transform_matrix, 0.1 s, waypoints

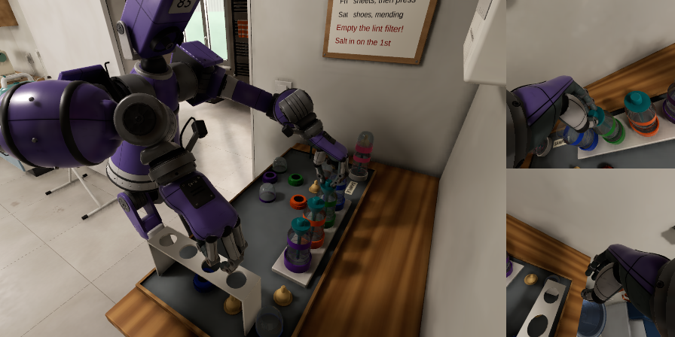R 527 -317 1144, 0 0 -100, 99 -17 0, 28, tips 15 26 124, 24 68 125, 6 68 125, -10 40 66. L 570 94 1051, 4 -3 -100, -98 -18 -3, 11, tips 15 -34 123, 24 -59 125, 6 -59 124, -10 -43 55. Base. Camera 733 -527 1477, -47 71 -53, 84 54 -2
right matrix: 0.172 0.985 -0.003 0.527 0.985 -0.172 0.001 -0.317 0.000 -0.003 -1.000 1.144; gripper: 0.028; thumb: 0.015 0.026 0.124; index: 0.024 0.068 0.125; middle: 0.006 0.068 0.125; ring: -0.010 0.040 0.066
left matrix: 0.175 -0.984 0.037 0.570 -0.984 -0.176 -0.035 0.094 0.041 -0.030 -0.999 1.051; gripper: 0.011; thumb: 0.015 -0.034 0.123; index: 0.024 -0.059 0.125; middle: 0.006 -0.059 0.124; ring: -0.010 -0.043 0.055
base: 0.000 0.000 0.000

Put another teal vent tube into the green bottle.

right matrix: 0.175 0.985 -0.005 0.528 0.985 -0.175 -0.001 -0.317 -0.002 -0.005 -1.000 1.144; thumb: 0.015 0.025 0.124
left matrix: 0.175 -0.984 0.029 0.570 -0.984 -0.176 -0.028 0.094 0.033 -0.024 -0.999 1.051; gripper: 0.013; thumb: 0.015 -0.033 0.123; index: 0.024 -0.060 0.125; middle: 0.006 -0.060 0.124; ring: -0.010 -0.043 0.056
